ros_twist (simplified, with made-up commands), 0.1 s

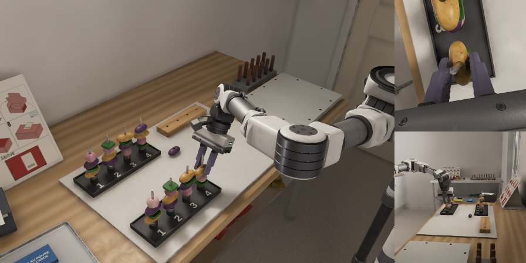R 651 178 922, 9 42 -90, 98 -21 0, 24. Base. Camera 304 924 1643, 36 -73 -58, -88 -47 5

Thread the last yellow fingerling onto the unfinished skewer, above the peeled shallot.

twist: {linear: {x: 0.000, y: 0.000, z: 0.000}, angular: {x: 0.00, y: 0.00, z: 0.00}}
gripper: {position: 0.036}
cmd_vel: {linear: {x: 0.000, y: 0.000}, angular: {z: 0.00}}
